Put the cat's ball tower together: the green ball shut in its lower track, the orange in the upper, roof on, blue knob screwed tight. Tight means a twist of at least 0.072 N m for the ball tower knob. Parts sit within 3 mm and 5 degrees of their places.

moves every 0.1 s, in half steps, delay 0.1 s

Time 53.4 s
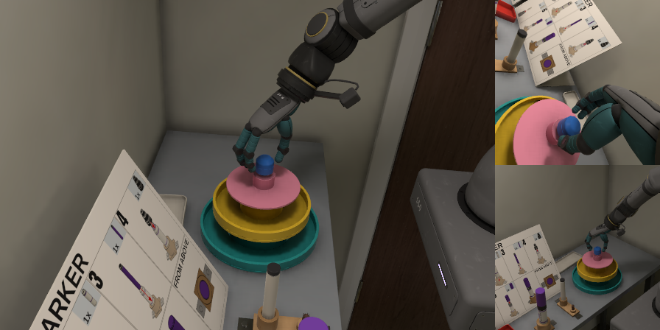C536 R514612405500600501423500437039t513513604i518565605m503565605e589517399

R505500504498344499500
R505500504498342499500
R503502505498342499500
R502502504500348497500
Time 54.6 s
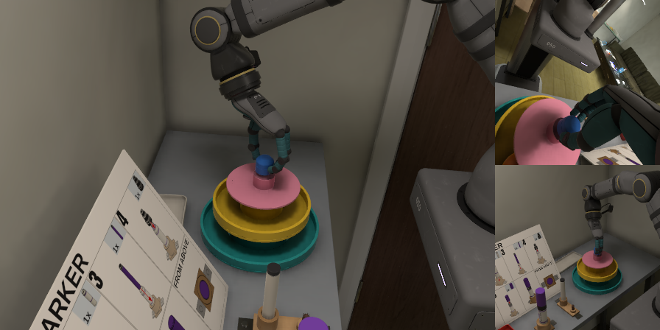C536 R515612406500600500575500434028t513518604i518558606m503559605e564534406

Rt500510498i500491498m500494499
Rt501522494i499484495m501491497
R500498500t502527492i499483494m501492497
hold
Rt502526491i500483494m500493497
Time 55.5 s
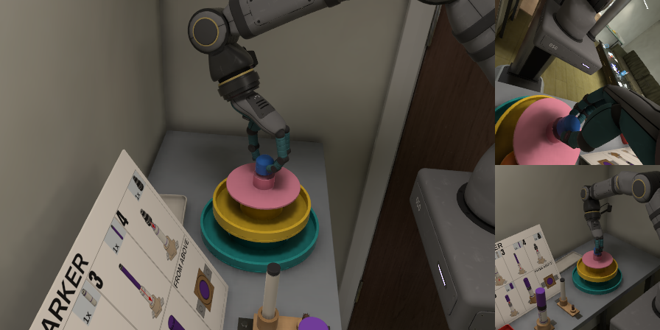C536 R515612406500600500576500435023t513520604i518555605m503555605e563534406

R501502498500542500500t502517496i500489497m500496499
R501502498500578500500t502516496i500490497
R500504500500610500500t502515496m500497499e540466505
R500504500498632499500t501514496i499491497
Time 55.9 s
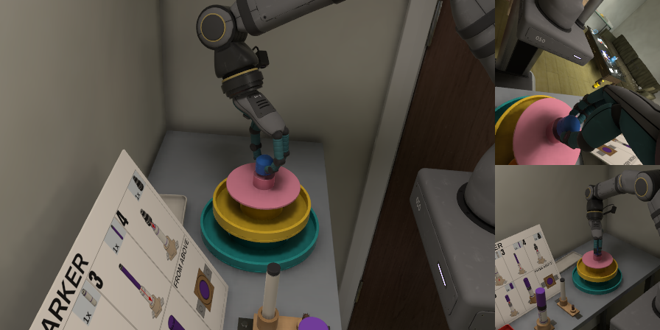C536 R515612406499600501553501415023t513519604i518555605m503555605e566532407

R500506500498644499500t501514497i499492498m500498499
R499506502497648500500t502518496i499490497m501497499
R499504502499650502500t503522494i499488496m501496499
R499504502500652500500i499487496
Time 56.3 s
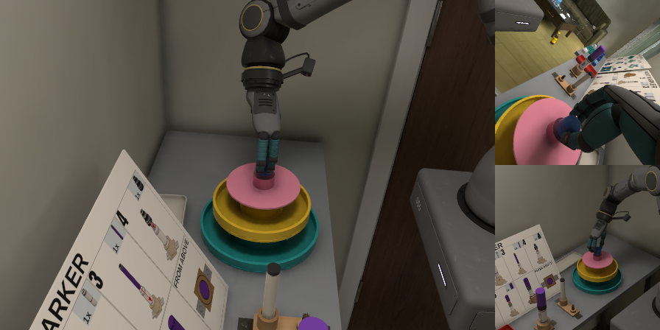C536 R515612406500600500490500400023t512519604i518555605m503555605e574526406

R499504502498652499500
R499504502498652499500m500495498
R499506502497648500500
R500506503499630502500
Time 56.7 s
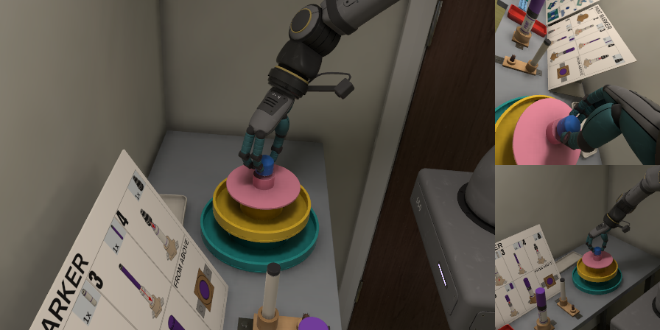C536 R514612406500600500417500445023t512519604i518554605m504554605e590517398

R500504503500606500500t504520495i499489497m500496499
R502506501500586500500t504519495
R502506501501576498500m500496499
R502506501500564500500t503517495
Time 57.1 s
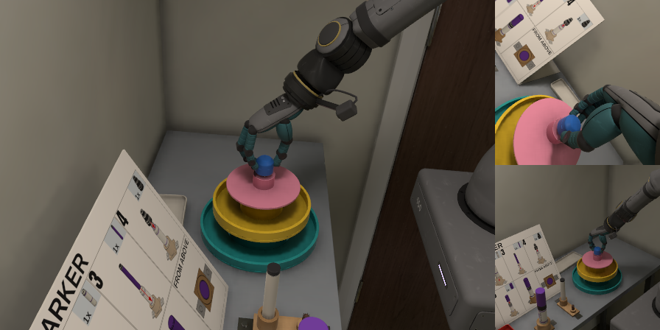C536 R514612406500600500400500494023t513520604i518556606m503555605e596514393

R500506500500552500500t503515496i499489497
R500506500500540500500
R498506499500534500500i499487496
R498506499500532500500
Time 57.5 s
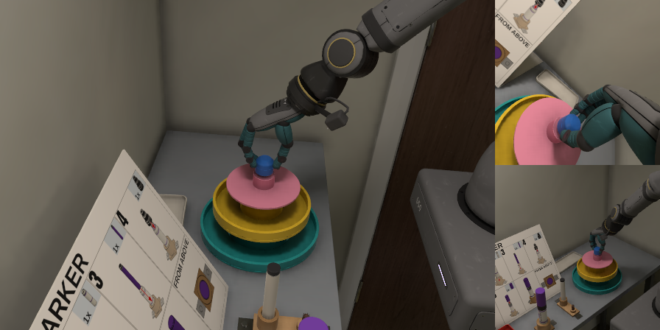C536 R514612406500600500402500518023t514521604i518556606m503556605e598514391

R498506499500530500500
R500504500502530501500
R500504500503530500500
R499504502503530500500e494502479
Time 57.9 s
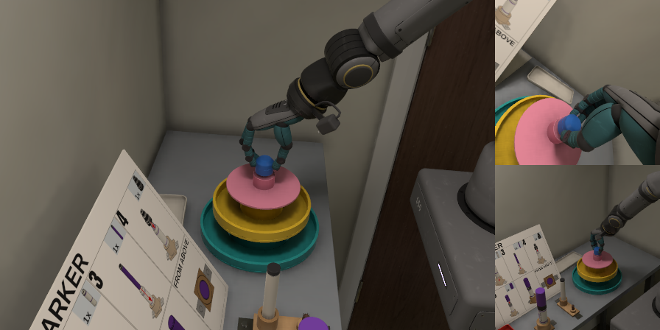C536 R514613406500600499406500533023t514521604i517556606m503556605e598514390

R499504502501530498500t501515496
R499504502500548500500
R499504502500582500500t501516495i500486495
R499504504502614501500t502516496
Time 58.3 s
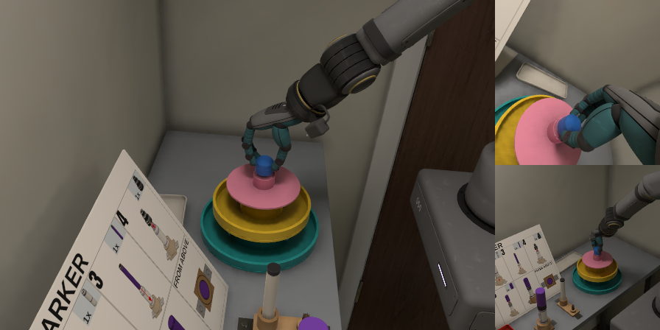C536 R514613406500600499416501554023t513521604i518556605m503556605e596514386

R499504504503636500500
R500504503503646500500t502519495
R502504501503650500500t502520494
R502504501500650500500
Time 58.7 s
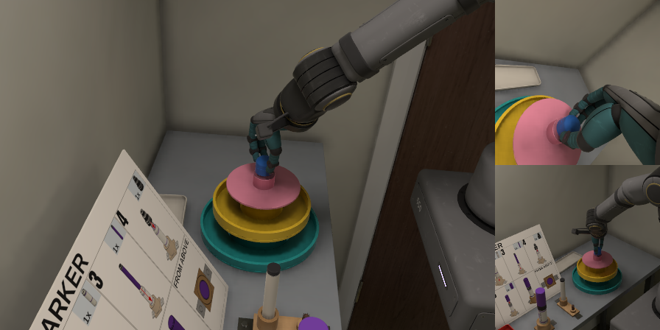C536 R514613407500600500473500596023t513519604i519555605m503554605e586519374

R502504501500650500500
R502504501500650500500
R503506500498650499500
R503504500498638499500
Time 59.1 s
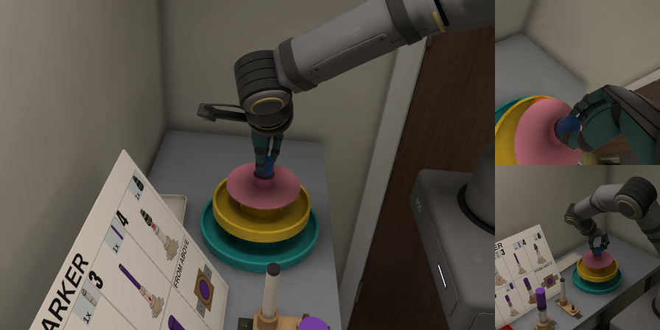C536 R515613407499600500540500591023t513519604i519555605m503555605e576527367

R502504501498616499500
R502502501500584497500t501510498i499494498m500498499
R502500501500550497500t500499500i500499500m500499500
R500498503i500501500m500501500
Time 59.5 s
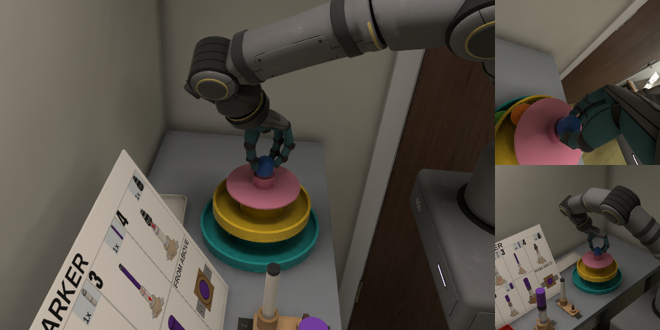C536 R515613407500600500586500551024t513519604i518555605m503555605e563537368

Rt500499500i500501500m500502500
R499498502t500499500i500502500m500503500
Rt500498500i500503500m500503500
Rt500494500i500508500m500508500
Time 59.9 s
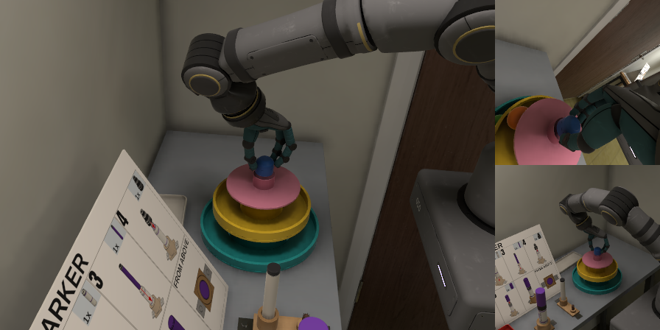C536 R515613407500600500588500548028t512517604i519557605m503557605e562537369

Rt500495500
Rt500498500i499505500
Ri499502500
R499500502500476500500
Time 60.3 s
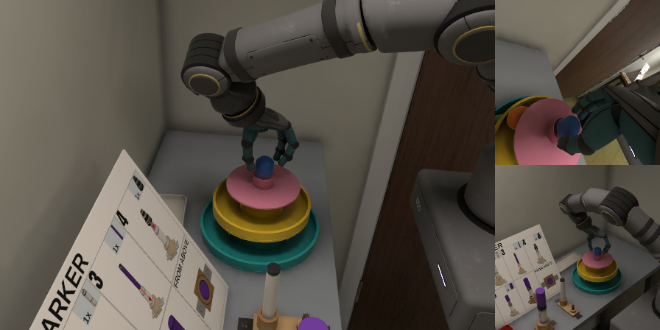C536 R515613407500600500588500548039t512513604i518564605m503564605e562537369

R499500502500432500500
R499498502500390500500i500501500
R498498499500360500500
R498498499500348500500
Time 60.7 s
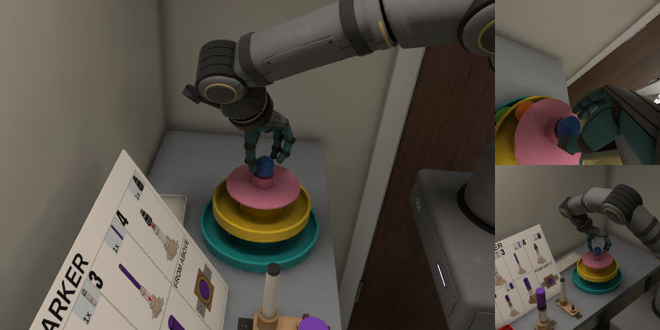C536 R515612407500600500560500580039t512513604i518565605m503565605e569531367

R497498497500342500500
R498500496500342500500
R498502496500342500500
R499502494500340500500
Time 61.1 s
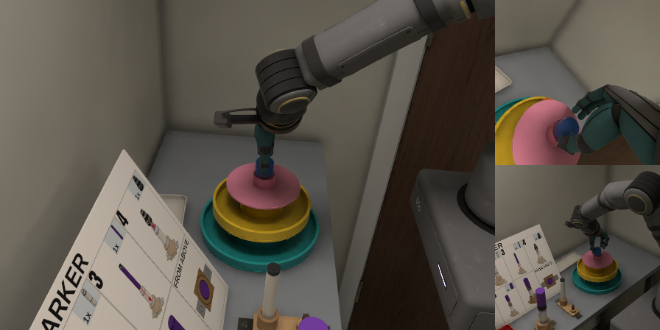C536 R514612407500600500482500598039t512513604i518565605m503565605e585520372

R501504493500340500500
R504502493500360500500
R502502494500396500500
R501500496500432500500
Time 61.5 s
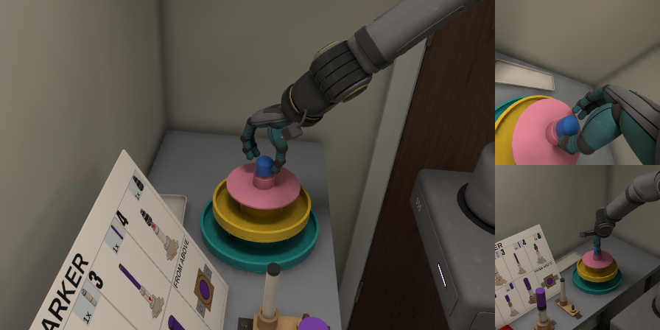C536 R514612406500600500423500564039t512513604i518565605m503565605e594515383

R501500498500454500500
R500500500500464500500
R500500500497468500500
R500500500497470500500
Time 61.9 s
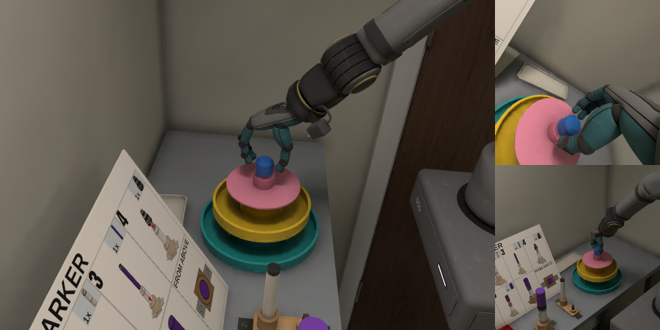C536 R514612406500600500408500539039t512513604i518565605m503565605e598514388

R500500500498470499500
R500500503500470500500
R500500503500468500500
R500500503500466500500
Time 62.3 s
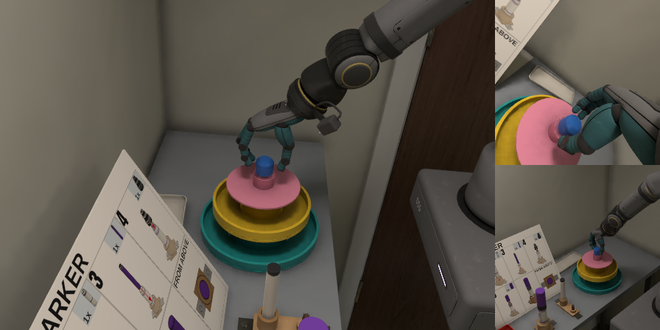C536 R515613406501600500403501525039t512513604i518565605m503565605e598514390

R499498502500462500500
R497498500500460503500
R496496499500456503500
R496498499500456503500
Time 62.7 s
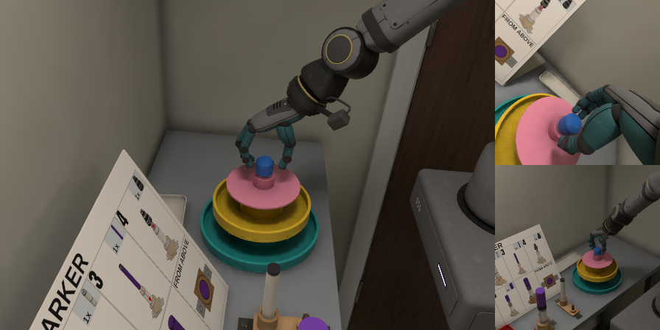C536 R515613406501600500400501505039t512513604i518565605m503565605e597514391

R496496499499454502500
R497498500499454502500
R499498502499442502500
R500500500500412500500e455512523
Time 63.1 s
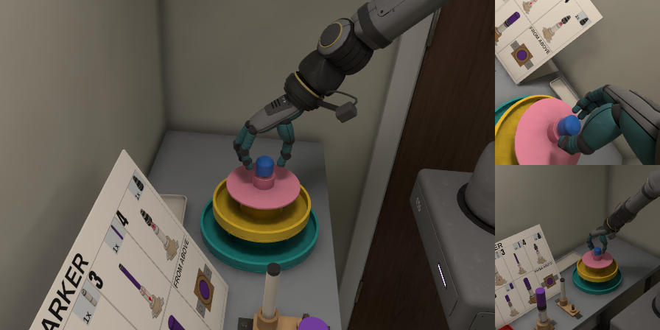C536 R514612406500600500401500484039t512513604i518565605m503565605e596515392

R500500500500382500500
R502500501500360500500
R503500503498348499500
R505500504498344499500
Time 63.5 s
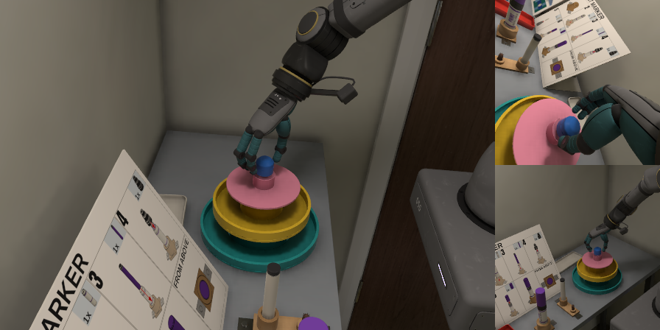C536 R514612405500600501434500425039t512513604i518565605m503565605e584518397

R505500504498342499500
R505500504498344499500
R503500503498348499500
R502500504500362497500
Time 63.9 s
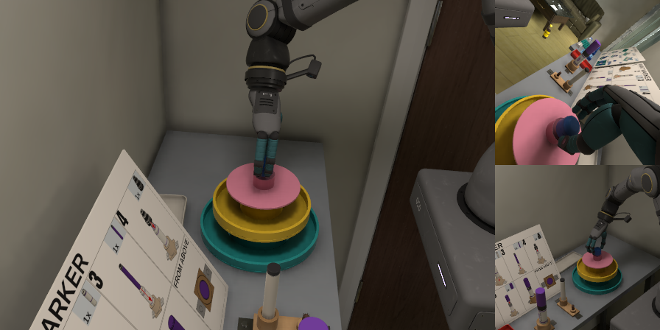C536 R515612406499600500501500400039t512513604i518565605m503565605e573525401

R500500503500380497500
R500500503501402498500
R502500501500424500500t500505500i500496500m501496500
R500500500500446500500t500510500i500490500m501490500
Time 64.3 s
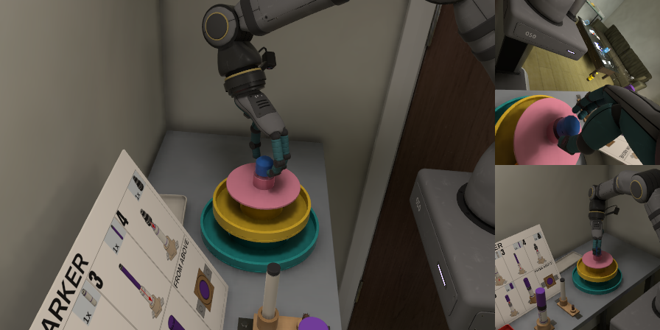C536 R515612406500600500564500423038t512514604i518565605m503564605e563533402

R500500500500464500500t500505500i500497500m500499500
Rt501515497i500492498m500497499
Rt502524492i499488496m500496498
Rt503529489i499484495m500492497
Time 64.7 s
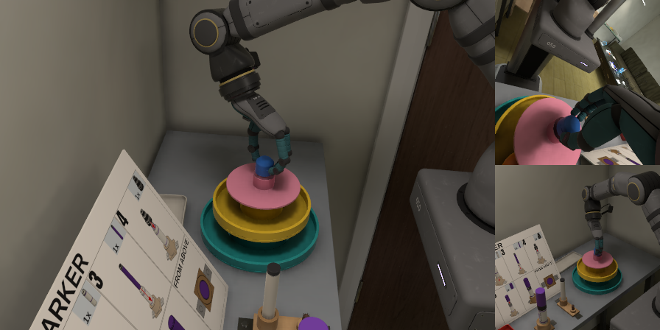C536 R515612406500600500575500434025t513521604i518557604m504559604e562534401

Rt503526490
Rt503527490i500482495m500492498
hold
hold
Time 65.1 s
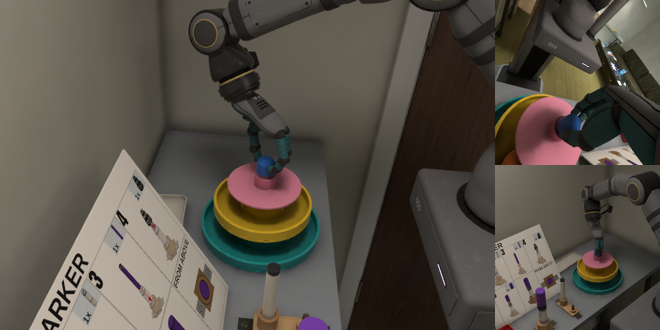C536 R515612406500600500575500434022t514522604i518557605m503557604e562534401

Rt502526491i499485495m501494498
Rt501522493i498488496m501496499
Rt501520494i499489497
R501500498500508500500t501519494i499490497m500497499e499498494
R501502498500528500500t500518495e505494497
R500502497500558500500t500517495i499491497
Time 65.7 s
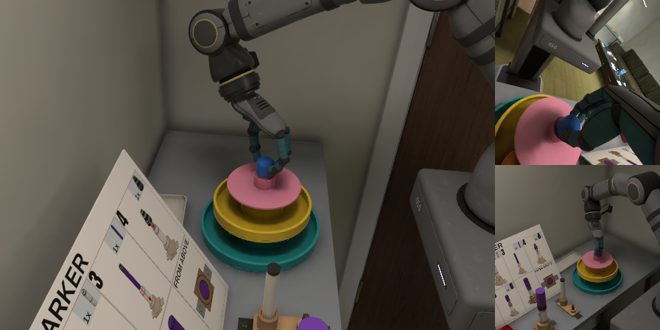C536 R515612406500600500574500433023t513521604i518556605m504557604e562534401

R500504497500594500500m500497499
R500504497500620500500t501518495
R498506499500638500500t501521494i499489497m500496499
R497506497498646499500t502523493i499488497
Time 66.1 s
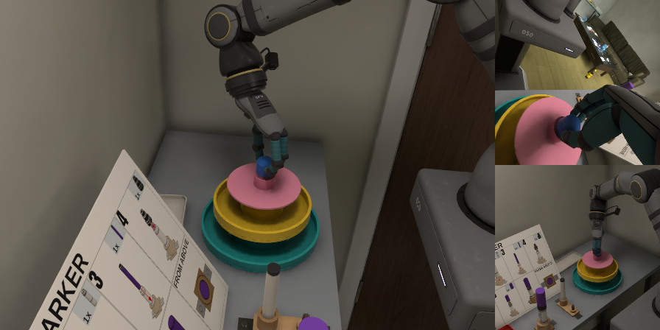C536 R515613406500600501537501407023t513521604i518556604m504557604e568529402

R497506497497650500500t502523492i499488496
R496506499497652500500
R496506499499652502500
R496506499498652499500t501523493
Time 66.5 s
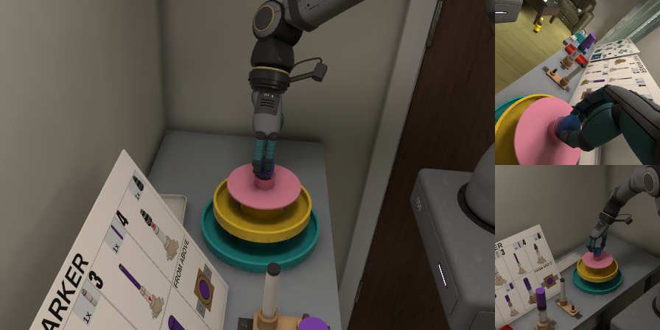C536 R515613406499600500462500407023t514521604i517556604m503556604e580521399

R497506500498652499500
R496506502498644499500
R497506503499622502500
R497504503499602502500
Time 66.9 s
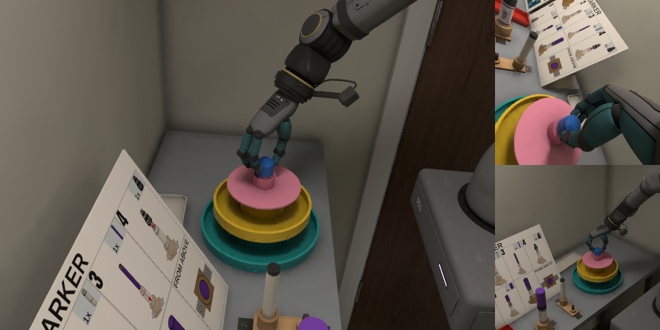C536 R515613406500600500409500459023t513520604i517555604m503556604e592515394

R499506502500586500500t501522493i500490497
R500506503500576500500
R497506503500562500500
R497504503499548502500t502522493i500488497
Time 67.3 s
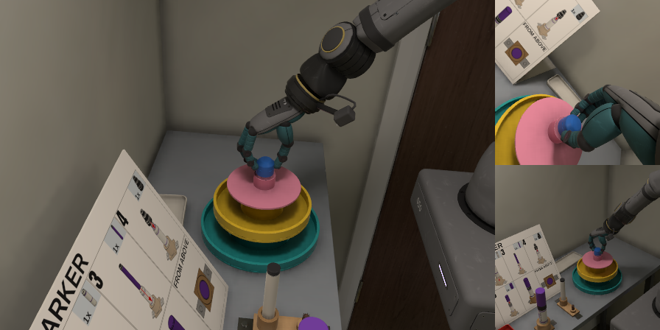C536 R515613406501600500400501499023t512521604i517556604m503557604e596514392

R496504502499540502500t502523492i499486496m500494498
R496504502500536500500e495500475
R497506500500534500500
R496504502502534501500
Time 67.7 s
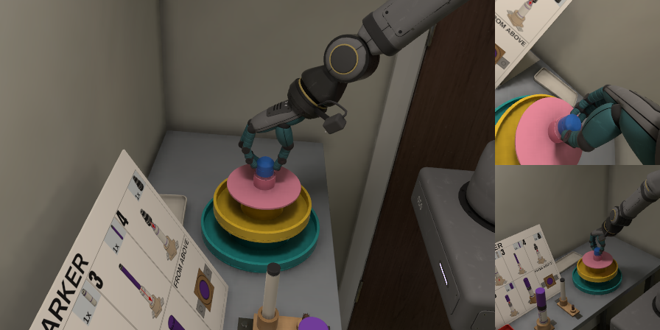C536 R515613406500600499403501523023t513521604i517556604m503556604e596514389

R497502503502536501500e499508457
R497504503502534501500
R497504503502534501500
R497504503500558500500e484516422
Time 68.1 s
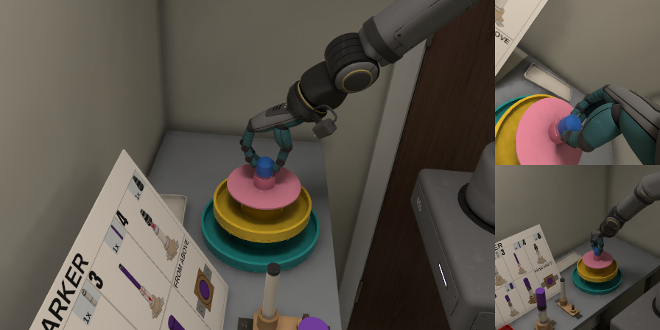C536 R514613406500600500408500539023t512521604i517556604m503556604e596515383

R496504505500592500500i500488496
R498504506502622501500
R499504504502640501500
R499504504500646503500
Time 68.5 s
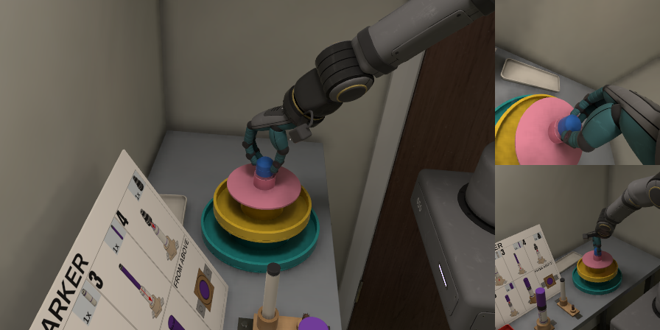C536 R514613406501600500435501576023t512521604i518556604m503556604e591520366

R499504504500650503500t503523493i500489497m501496499
R500506503502650501500
R503506503500650500500
R503506503500650500500t502521493i499490497
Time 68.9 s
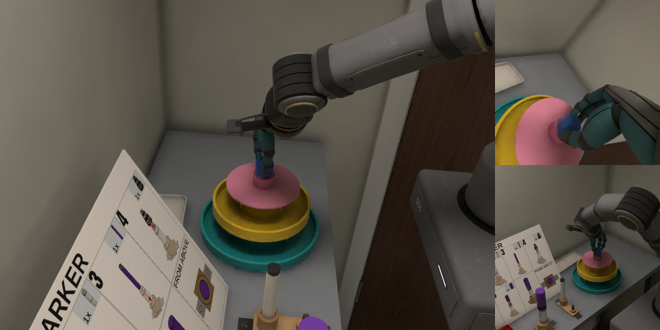C536 R514613406500600500506500600023t513521604i518556604m504557605e579533354

R503506503500650500500t502520494
R504506501498634499500
R504506501498612499500t502518495i499491498
R504502501498578499500t501508498i500496499m500498499
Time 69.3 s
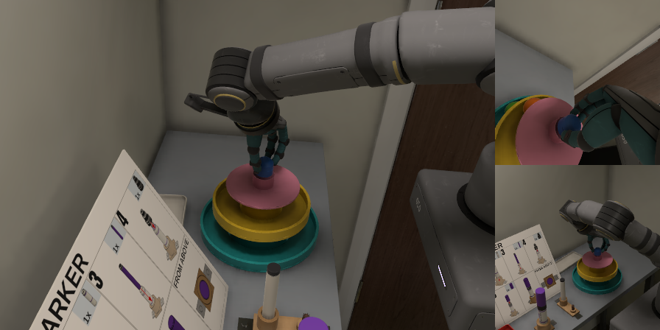C536 R514613406500600500572500569023t513521604i518556604m504557605e564543356

R503500500t499500500i501500500m500501500
R502498501500522500500t499499500i500501500
Rt499499500i500502500m500502500
Rt499499500i499502500m500503500
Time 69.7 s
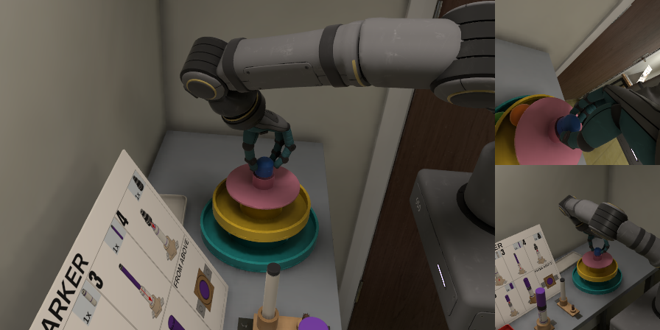C536 R515613406500600500587500549026t513519604i519558605m504558605e561545359

R502500501t500497500i500504500m500504500
Rt500493500i500507501m500506501
Rt500494500i500505501
Rt500497500
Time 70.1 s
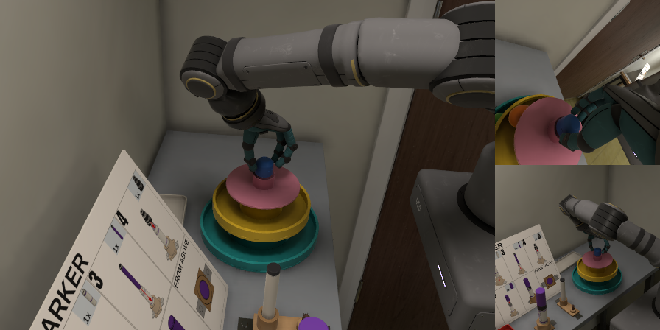C536 R515613406500600500588500548036t513515604i519563605m504562605e561545359

Ri499501500m500502500
R499498502500468500500
R497498503500424500500
R497498503500382500500
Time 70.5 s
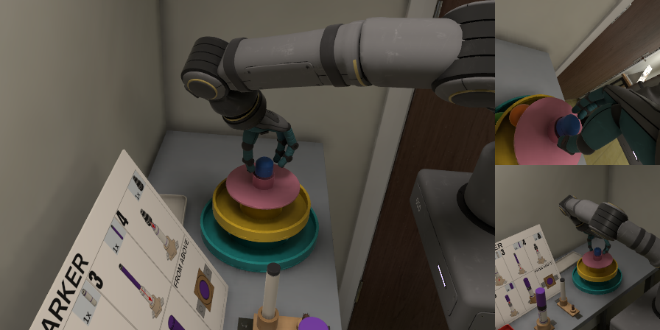C536 R515613407500600500581500558040t513513604i518565605m504565605e563544357

R499498502500358500500
R499498502501348498500
R498500499501344498500
R498500499501344498500
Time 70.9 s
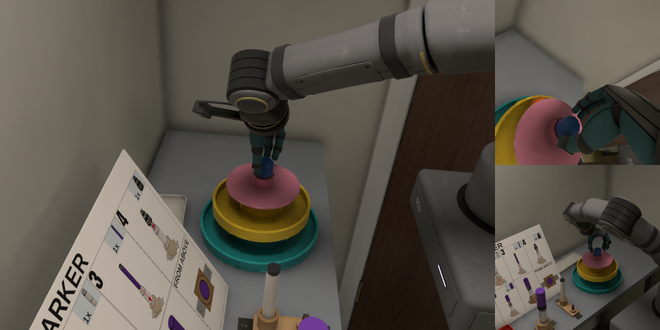C536 R514613407499600500530500596040t513513604i518565605m504565605e574536354

R500502497501342498500
R500502497500342500500
R501504496500344500500
R501504493500368500500
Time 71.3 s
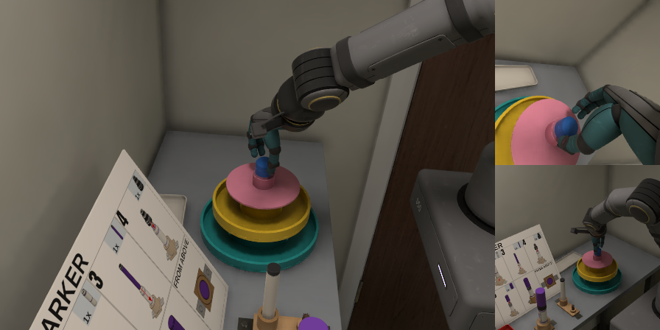C536 R514612407500600500450500587040t513513604i518565605m504565605e589523361

R501504496499404502500
R500502497499438502500
R500502500499458502500
R500500500500466500500
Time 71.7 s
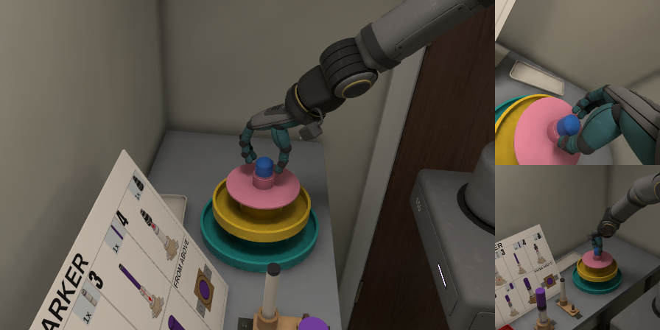C536 R514613406500600500413500550040t513513604i518565605m504565605e595516378

R500500500500468500500
R500500500498468499500
R500500500498468499500
R500498500500468500500
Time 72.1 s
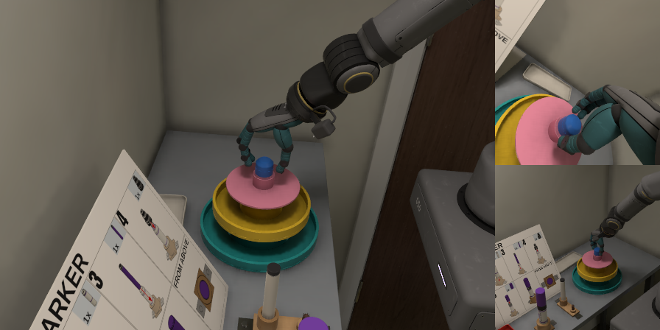C536 R514614406501600500405501533040t513513604i518565605m504565605e597514387

R499496502500468500500
R500498503500466500500
R500498503500464500500
R499498502499460502500
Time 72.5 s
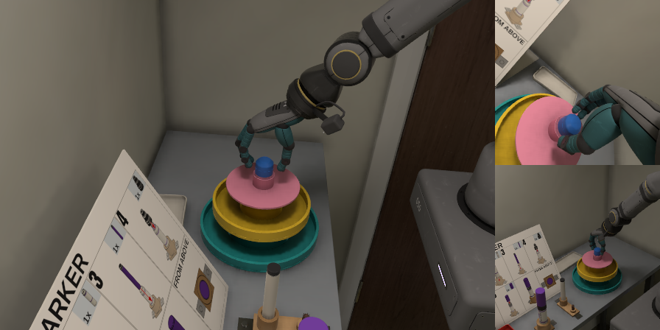C536 R515613406501600500401501516040t513513604i518565605m504565605e597514390

R497496500499460502500
R496496499499458502500
R496496499500458503500
R497498500500460503500
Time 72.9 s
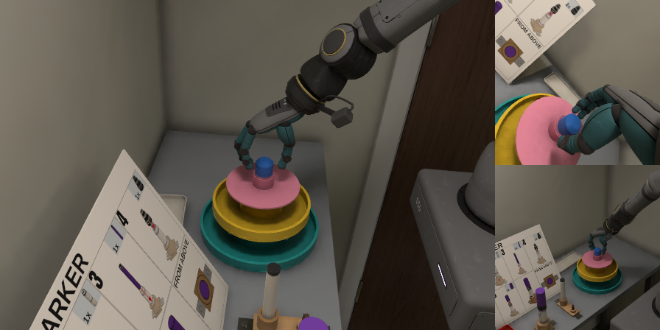C536 R515613406501600500400501498040t513513604i518565605m504565605e597514392

R499500502499452502500
R500500500500424500500
R500500500500390500500e440518529
R502500501500364500500
